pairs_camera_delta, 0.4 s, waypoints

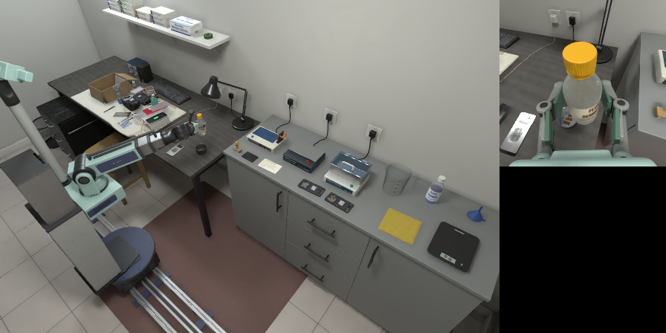R -303 -262 1936, 34 -32 89, 94 21 -28, 50. Base. Camera 2153, -4 -72 -69

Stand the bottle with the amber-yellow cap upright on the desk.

position x=+0 y=+0 z=+0 grip=-6 | base forward=+0 left=+109 turn_left=+0.1
